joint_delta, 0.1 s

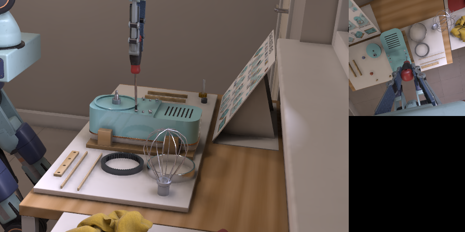R joints -24 21 -51 105 18 64 151, 453 -133 1024, 0 1 -100, -8 -100 -1, 31. Torso joints 329. Base. Camera 685 -1514 1366, -8 93 -35, 99 11 6

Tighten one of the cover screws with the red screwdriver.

R494493498498489503500491
